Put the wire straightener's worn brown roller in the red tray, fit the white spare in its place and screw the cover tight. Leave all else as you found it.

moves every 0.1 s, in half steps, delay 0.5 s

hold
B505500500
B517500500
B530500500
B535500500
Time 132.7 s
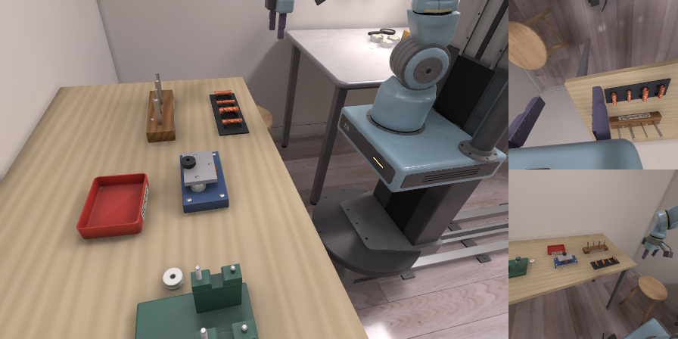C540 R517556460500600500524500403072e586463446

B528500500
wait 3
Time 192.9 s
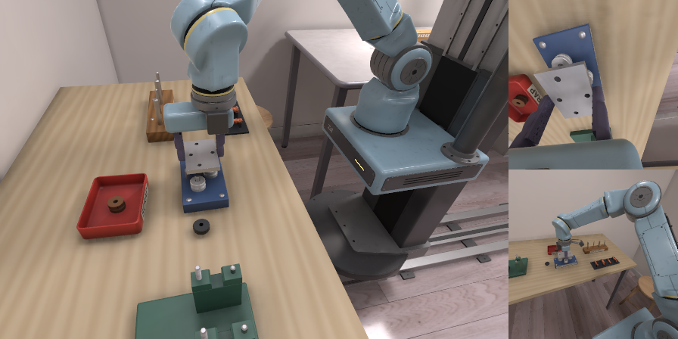C540 R484578355500600500597500523055e523494419

R500504500
R501508498500502500500
R501510498
R500510500
R499510502
R500512500
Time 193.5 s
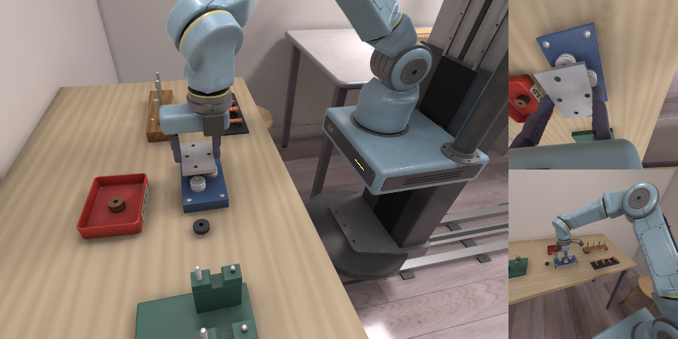C540 R483579355499600500597501523055e523494418

R500510500
R500510500
R500512500
R500512500
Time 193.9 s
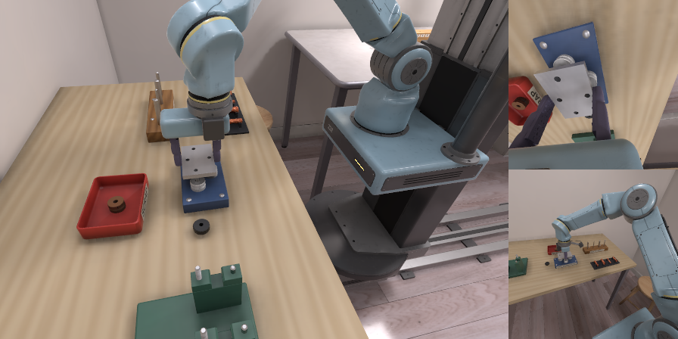C540 R483581355499600500597500523055e522495418

hold
hold
R502502501500500500510
R502500501500500500507
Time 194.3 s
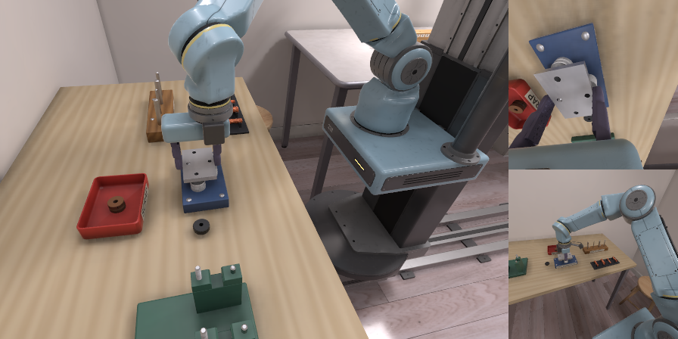C540 R483583355499600500597500523055e522496418

R504496501
R504488501
R504480501
R499476496500496500500
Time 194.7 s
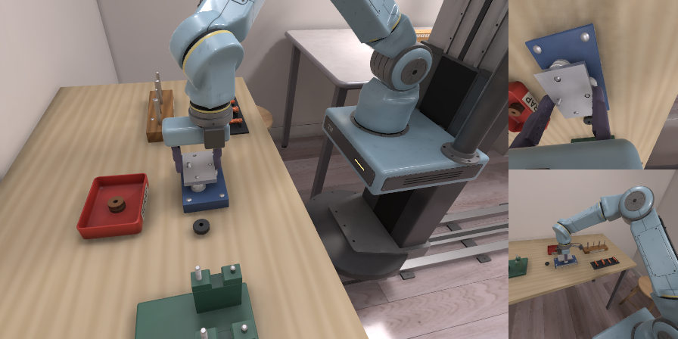C540 R483584355499600500597501523055e521496417

R494476473500474500500
R491480447500450500500e482530478
R490488432501428498500e472546468
R487496429501414498500e474550456
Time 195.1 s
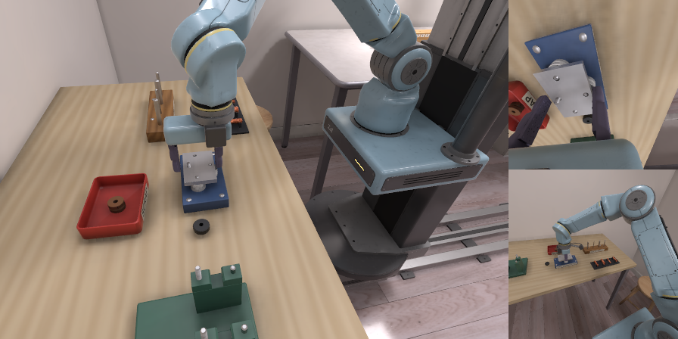C540 R484583355499600500597501523062e522495418

R488504431500408500500e479548452
R491512441500406500500e481550459
R494518452500404500500e478554470
R493528469498402499500e478548483
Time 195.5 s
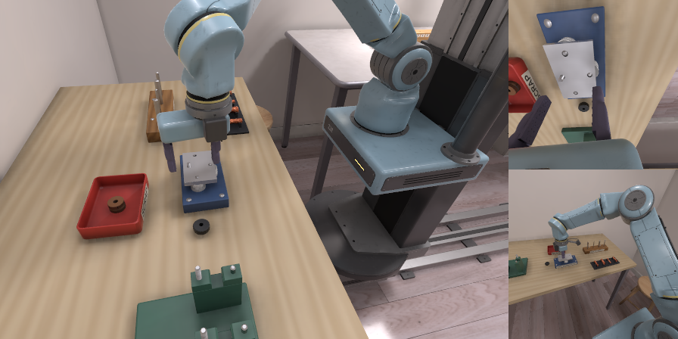C540 R483578348499600500588501547062e520500413

R495530484498406499500e478538495
R498522493500420500500e483528501
R501514498500444500500
R500506500500474500500
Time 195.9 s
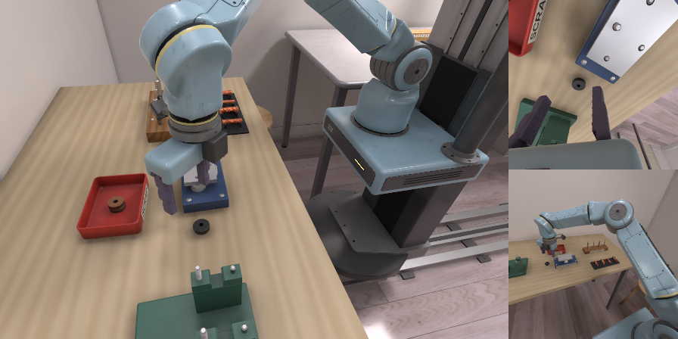C540 R481579335500600501545500589062e516508406

hold
R500500500500500500500
hold
R500502500500500500475
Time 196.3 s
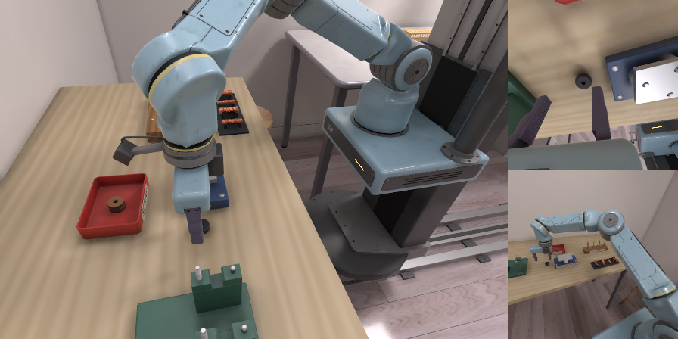C540 R480585330500600500473500596062e511517404

R501506498
R503514499
R502524501
R500530500
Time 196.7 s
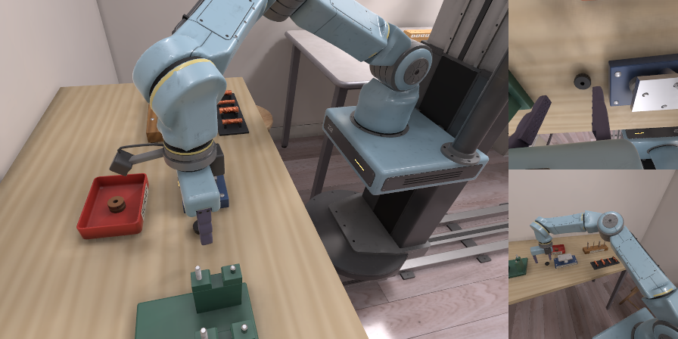C540 R480585330500600500466499594062e511518403

R499528497
R501520498
R501512498
R501506496
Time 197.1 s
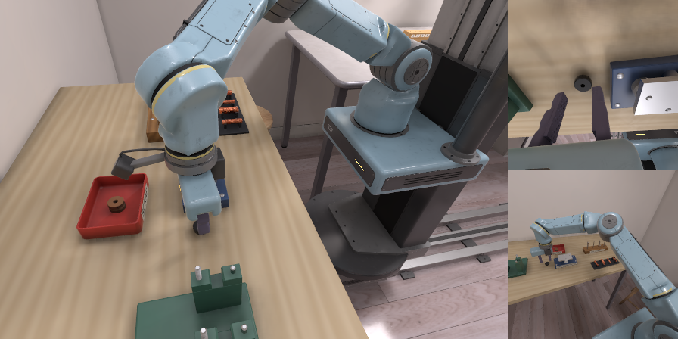C540 R480587330500600500466500594037e511518403

hold
hold
hold
R500500500499500502481
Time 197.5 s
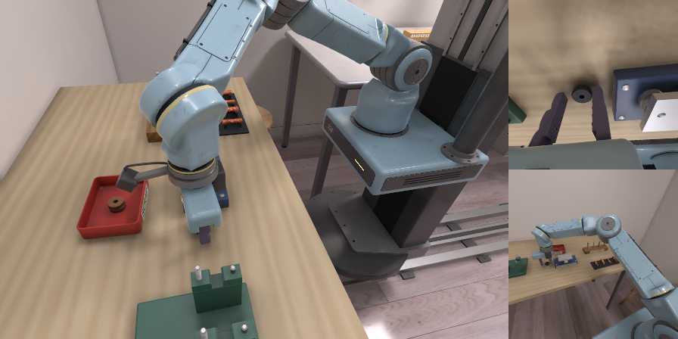C540 R480593330500600501466499594037e510521403

hold
hold
hold
hold
hold
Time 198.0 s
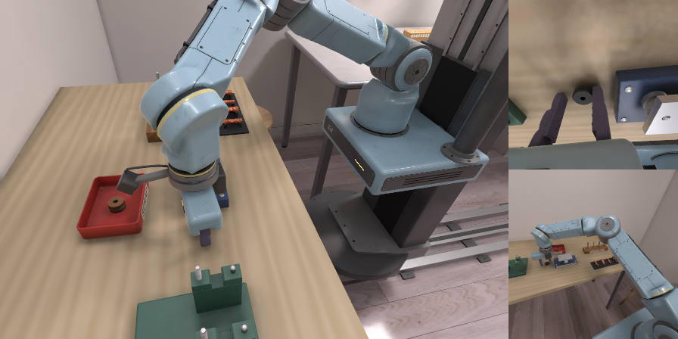C540 R480593329499600500466499594036e510521402

R500496500
R500486500500500500490
R499468502
R498444506
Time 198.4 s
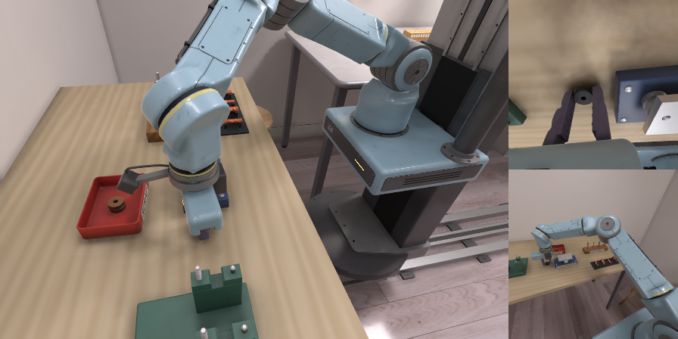C540 R480593329499600500466499594025e510521402

R494430519
R486438546
R476460570e495470563
R471482581
R473496580
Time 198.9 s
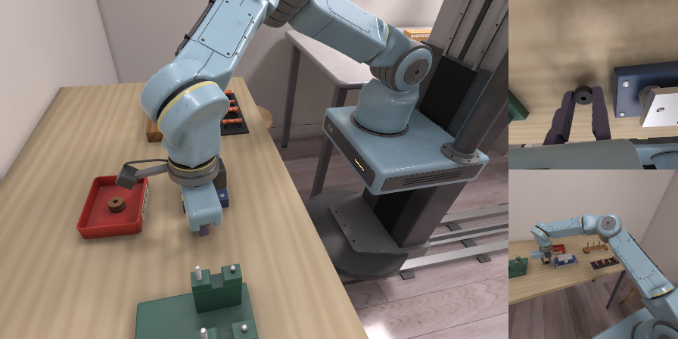C540 R480590329499600500466499594024e511519403

R479500567
R482502551
R489506530
R496508513
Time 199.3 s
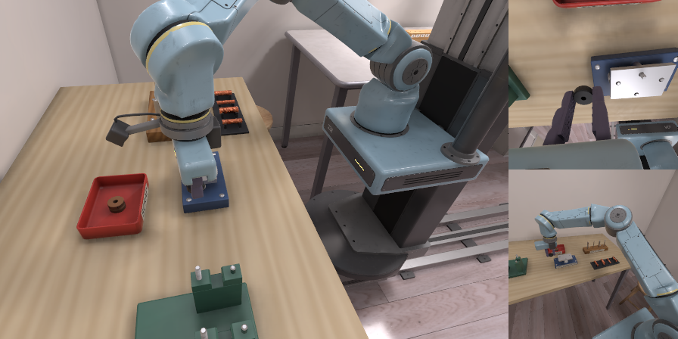C540 R477577339499600500466500594024e512511411

R498504506
hold
R500500500
hold
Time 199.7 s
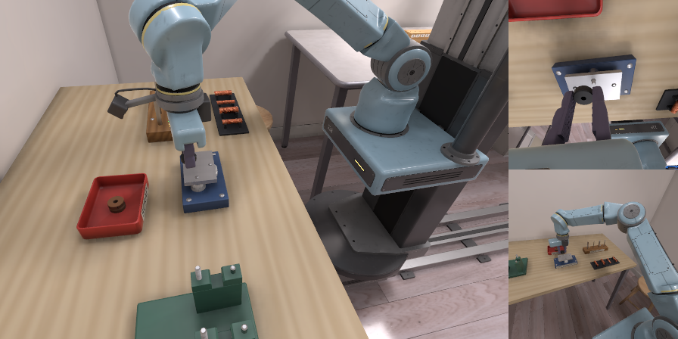C540 R472577354499600500466500594024e511508423

hold
R500504500
R500508500
R500510500
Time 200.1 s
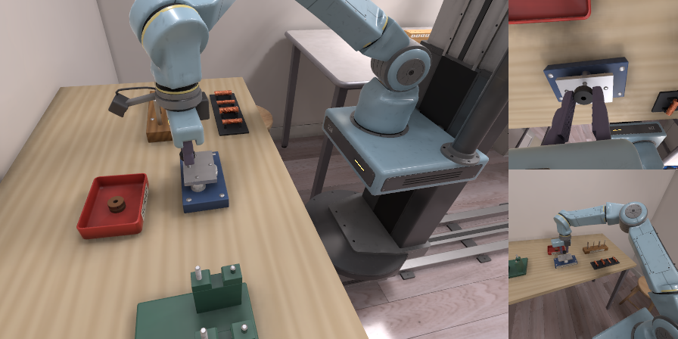C540 R472578356499600500466499594024e511508425

R500510500
R500510500
R500510500
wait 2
R506504500501544498500e520476483
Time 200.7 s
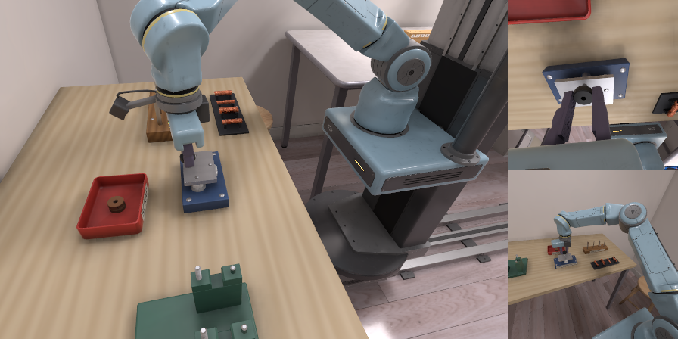C540 R472579356499600500466499594024e510508425

R511504499501590498500e547448458
R511504497500604500500e550448455
R511504497500604500500
R510504495500604500500
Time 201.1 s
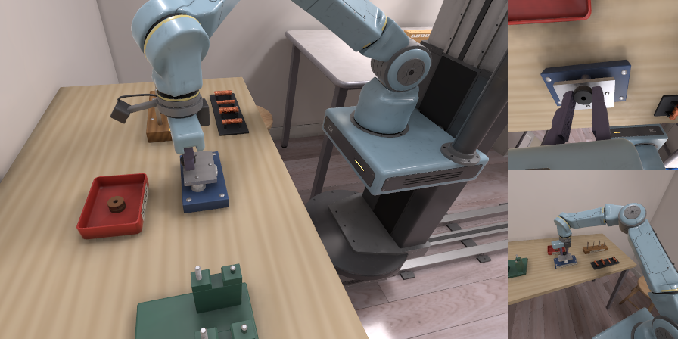C540 R472581356499600500466500594024e510509425

R509502492500602500500
R507502492500602500500
R505502489500602500500
R504502489500602500500
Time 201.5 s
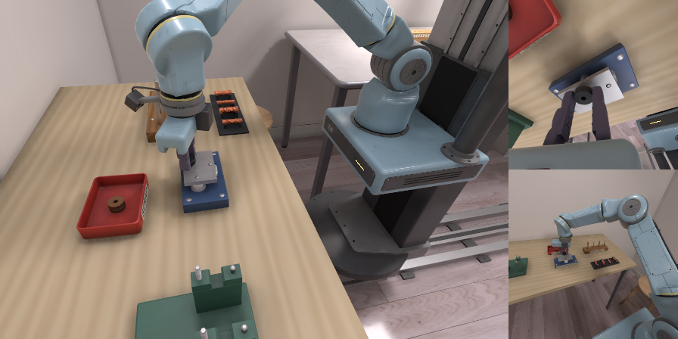C540 R473581356499600500518500598024e517501418

R502502488500604500500
R500502487500608500500
R498502487500610500500
R495502488500610500500
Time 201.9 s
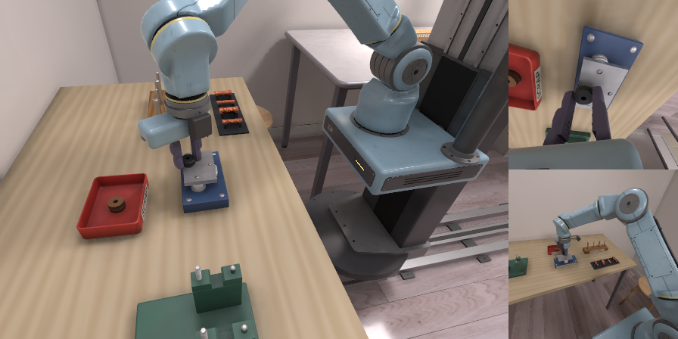C540 R475580355499600500582501557024e522497413

R493502489500612500500
R490502491500612500500
R488502492500614500500
R487500494500612500500
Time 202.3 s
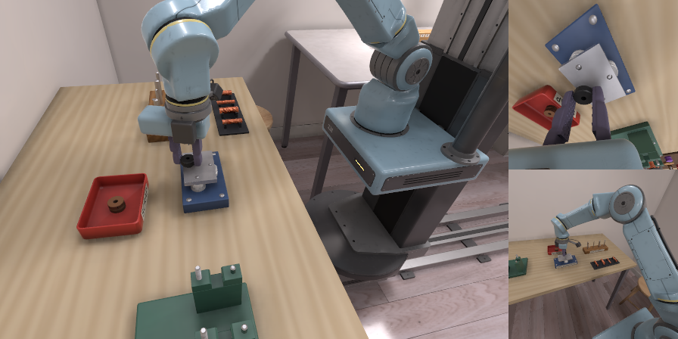C540 R475580352499600500598501480024e526496407

R488500498500612500500
R487500500500612500500e508506480
R489500503500612500500e508506482
R490500505500612500500
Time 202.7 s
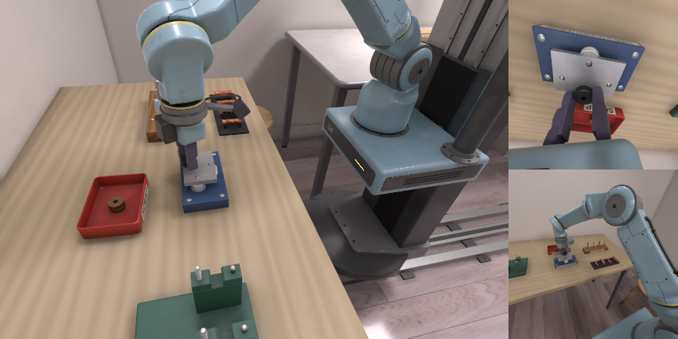C540 R474580350499600501550501413024e529496400

R491500508500612500500
R493500508500610500500
R497500510500610500500
R499500510500612500500
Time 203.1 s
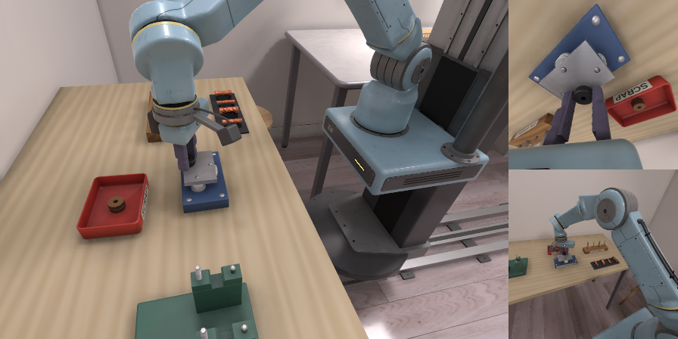C540 R471580350500600501467500406024e532497395

R501500511501614498500
R503500511501612498500
R505500510500612500500
R508500509500612500500
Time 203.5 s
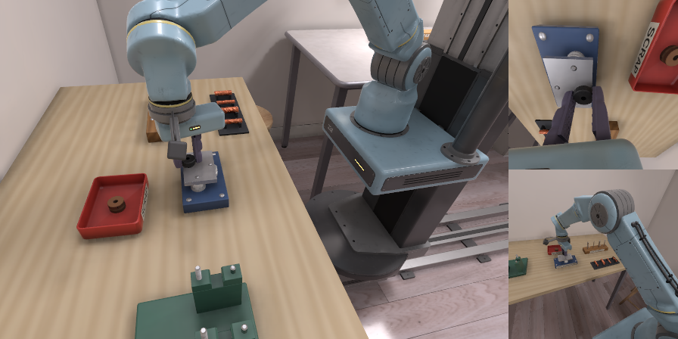C540 R469580352499600500404500473024e536498389

R511500505500612500500
R511500504500598500500
R506500502500554500500
R502500501500516500500
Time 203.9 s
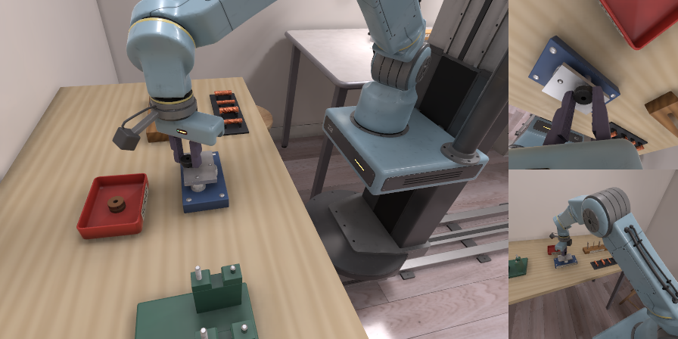C540 R470580354500600500411500546024e539498385

hold
hold
R499500502500500500513
R496500505500492500500
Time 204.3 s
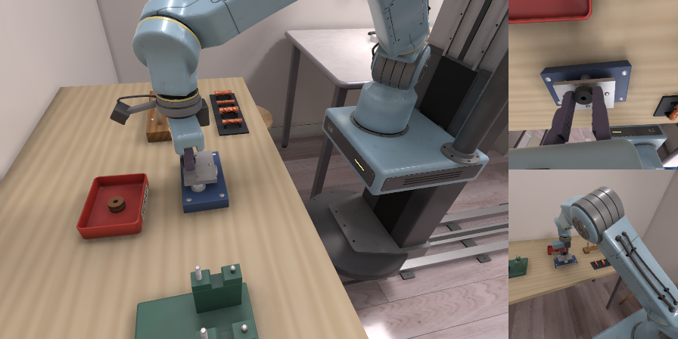C540 R472580356499600500473500596024e545500378

R490500505500450500500
R485500500498406499500
R485498493498388499500
R487498488500386500500
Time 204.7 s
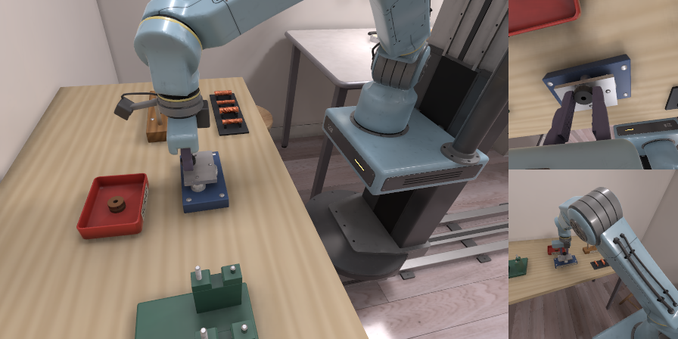C540 R472580356499600500480500598024e545500378

R490500484500386500500
R493502483500384500500e470502528
R497500482500384500500
R502500482500388500500
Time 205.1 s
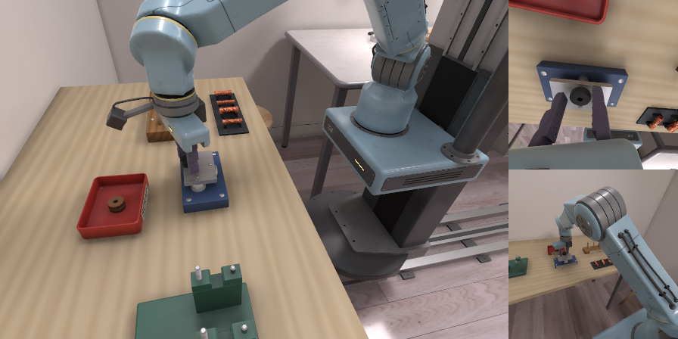C540 R470580356500600500437500578037e542499381

R507500483500386500500
R510500487500386500500
R514500488500386500500
R516500488500386500500
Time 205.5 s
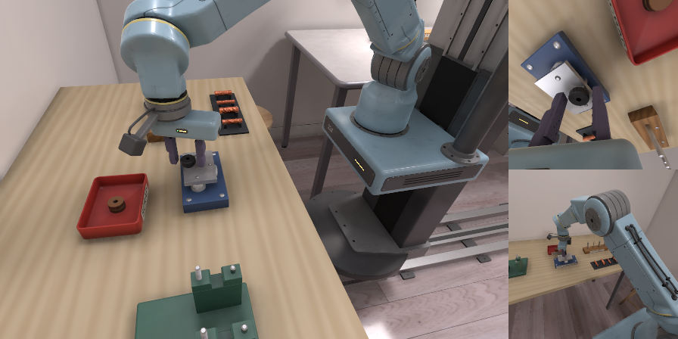C540 R468580353500600500400500501037e536499387

R516500495500386500500
R517500499500384500500
R518500502500386500500
R517500505500386500500
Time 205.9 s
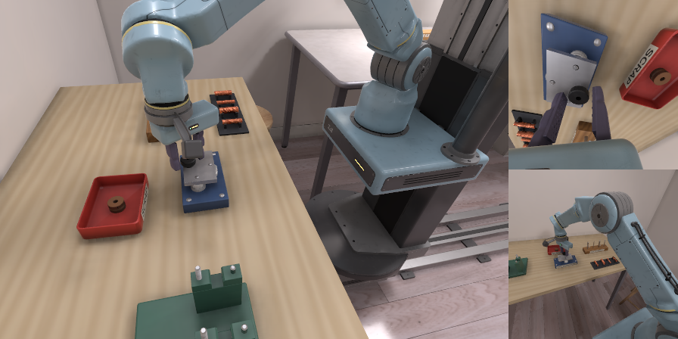C540 R469580349500600501435500424037e532499392

R516500509500386500500
R513500512500386500500
R510500516500388500500
R507500517500392500500
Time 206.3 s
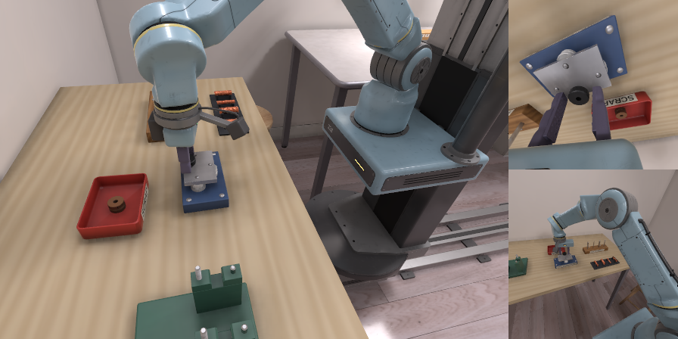C540 R473580348499600501517501401037e530497397

R503500516500394500500e482502538
R499500516500394500500
R495500517500396500500
R495500515500394500500
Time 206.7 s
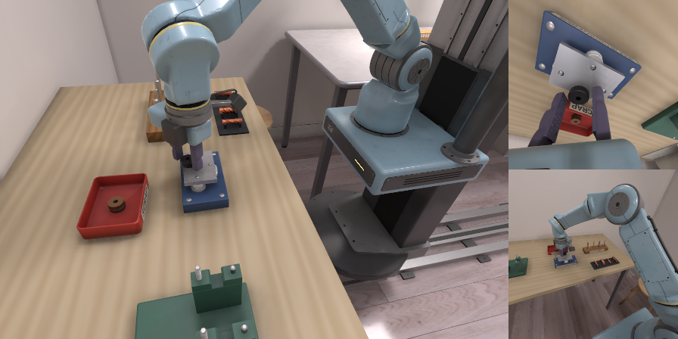C540 R477581351499600501591501459037e527495405

R491502514500398500500
R488502511501400498500
R485500508501400498500
R486500504500402500500e471524525
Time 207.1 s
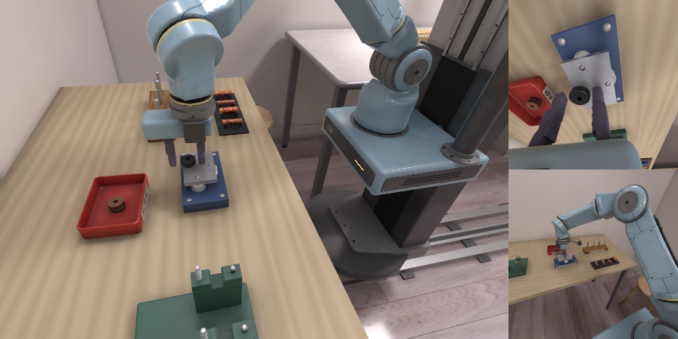C540 R477580354499600500593501538037e524496413

R485502502500400500500e458540541
R484500499500400500500e446558544
R485500495500402500500e446568540
R489500495500426500500e461554525
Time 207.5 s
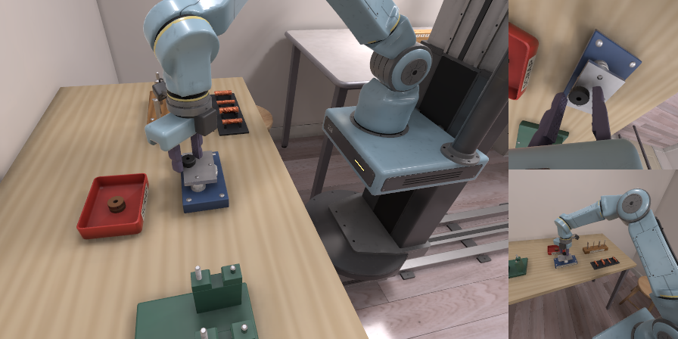C540 R475581357500600500548500588037e520498417

R495500496500468500500
hold
hold
R500502500500500500479
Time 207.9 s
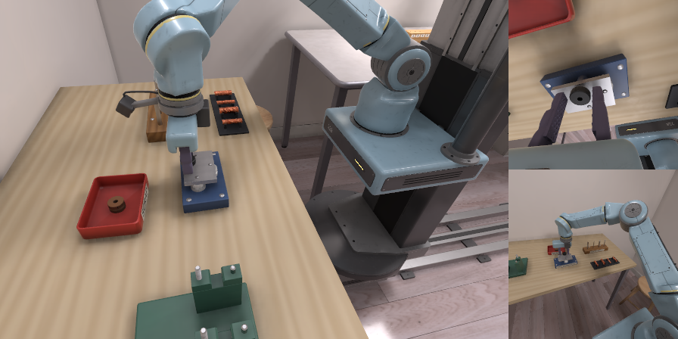C540 R472581357499600500474500597037e512506424

R503500497
R506500495500508500500
R508500496501544498500e521472481
R510502501501582498500e542444465
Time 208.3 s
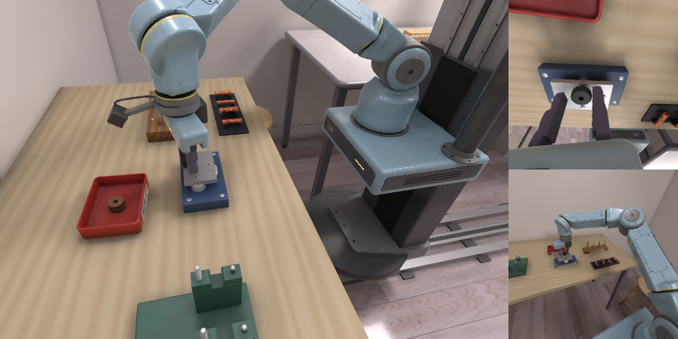C540 R471581356499600500452500588037e507513427

R513502500500598500500e554436454
R513502498500602500500e556444448
R512500495500602500500e544462459
R510500495500602500500
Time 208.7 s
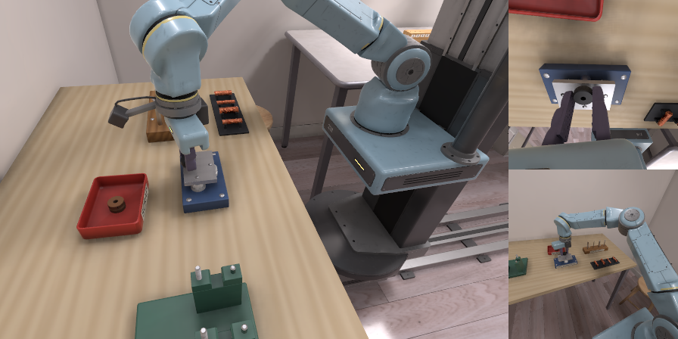C540 R471581356500600500458500591025e507513427

R509500492500602500500
R507500492500602500500
R505500489500602500500
R504500489500604500500
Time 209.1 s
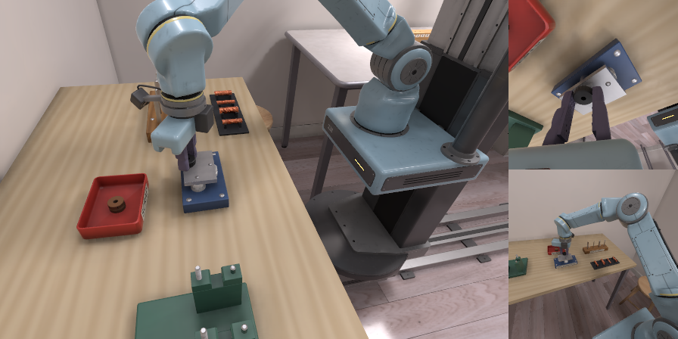C540 R474581356500600500540500592025e519499416

R502500488500604500500
R500500487500608500500
R496500486500610500500
R493500487500610500500
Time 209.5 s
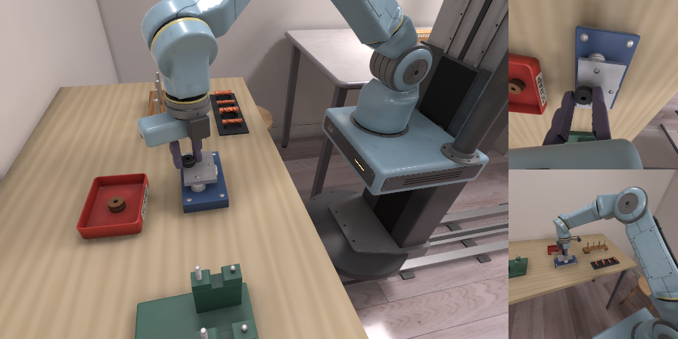C540 R475581354500600500589500546025e523497412

R491500489500612500500
R490500491500612500500
R489500495500610500500
R487500496500612500500
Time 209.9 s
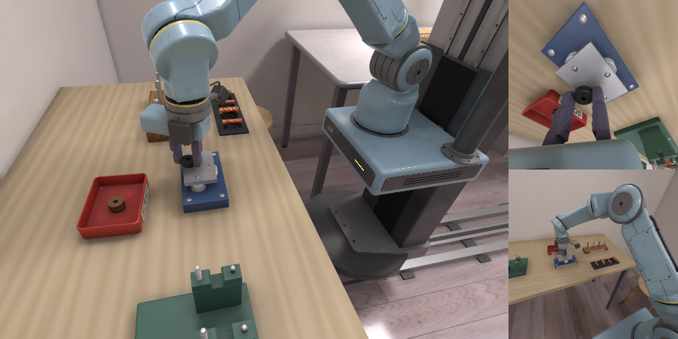C540 R475581352499600500594501467025e527495406

R486500498500616500500
R487500500500616500500
R488500505500616500500
R489500507500618500500e508506482
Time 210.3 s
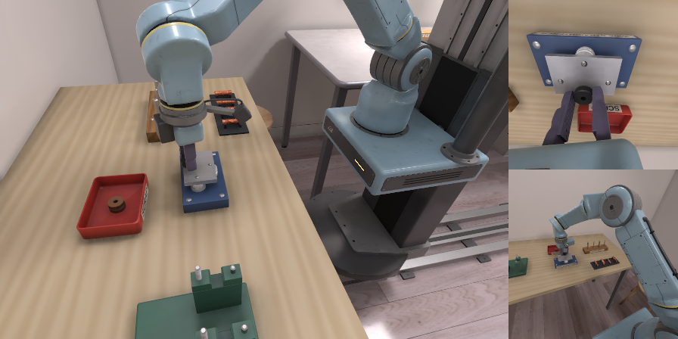C540 R474581350499600500537501407025e530496399

R491500508500618500500
R493500510500618500500
R496500511500618500500
R499500510500618500500
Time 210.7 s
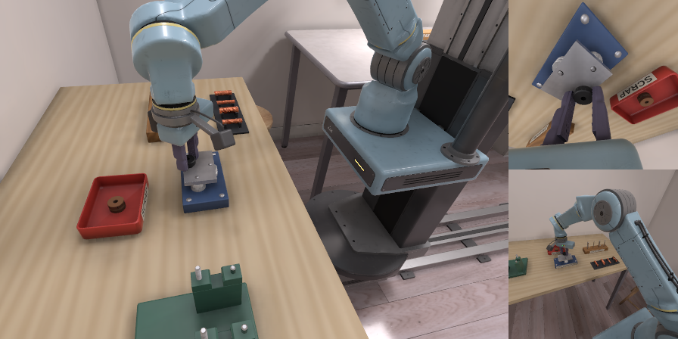C540 R471581350499600501443500418025e534498392

R503500511500618500500
R505500510500616500500
R508500509501618498500
R510500507501618498500
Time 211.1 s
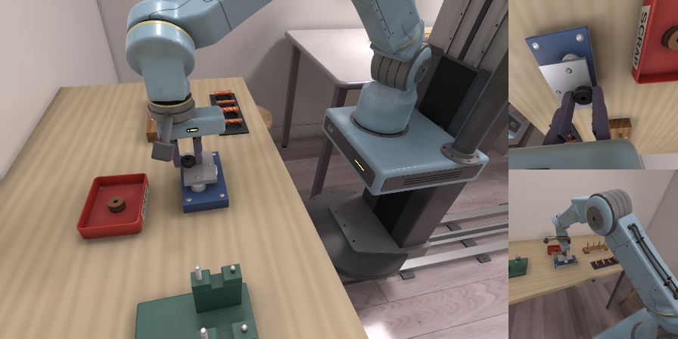C540 R469581352499600501402500482025e536498388

R511500504500618500500
R510500501500600500500
R506500500500554500500
hold
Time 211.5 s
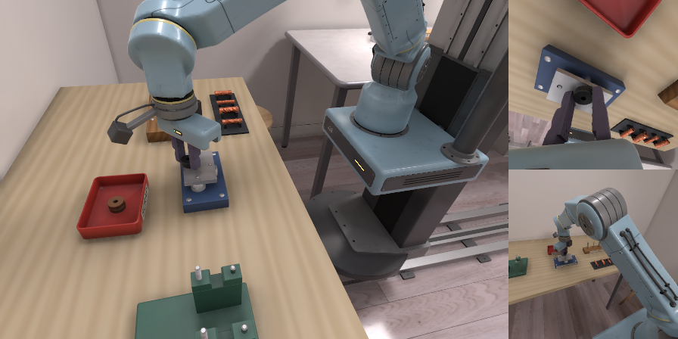C540 R470580355500600500433499574025e542500381

hold
R499500502500498500512
R498500506500492500500e501502496
R494500506500464500500e496502501
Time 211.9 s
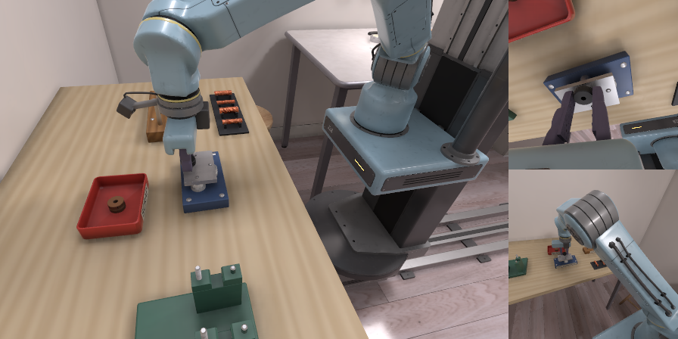C540 R472580356500600500493500600025e546501376

R491502503500434500500
R485500500500414500500
R485500493500398500500
R487500490498388499500
